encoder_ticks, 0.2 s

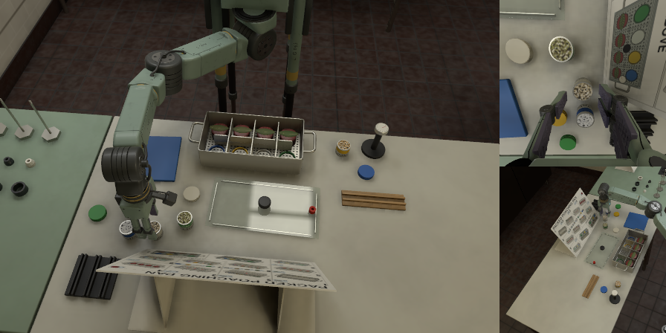R joints 42 103 -85 49 -84 102 -82, 861 -193 67, 0 0 -100, 100 0 0, 54. Torso joints 609. Base. Camera 1271 94 933, -57 -6 -82, -10 99 0
2529,3219,1086,2611,1095,3213,1118,54,609,0,0,2048

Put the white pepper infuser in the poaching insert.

2535,3207,1082,2628,1091,3200,1126,54,609,0,0,2048
